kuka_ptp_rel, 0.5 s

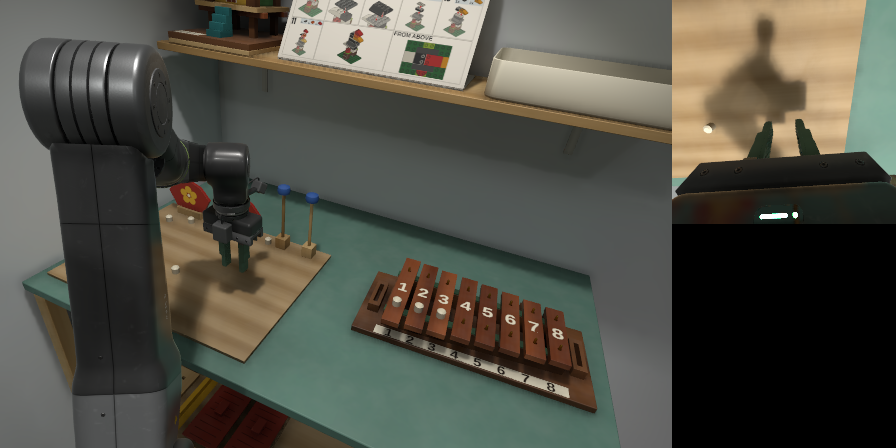R joints -29 26 88 0 66 29, 488 174 79, 0 0 -100, 1 -100 0, 32. Torso joints 264. Base. Camera -81 -255 606, 80 30 -51, 40 -91 9

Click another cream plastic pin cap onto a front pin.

PTP_REL {A1 -12.04, A2 5.72, A3 -5.61, A4 -0.06, A5 -0.26, A6 12.61}
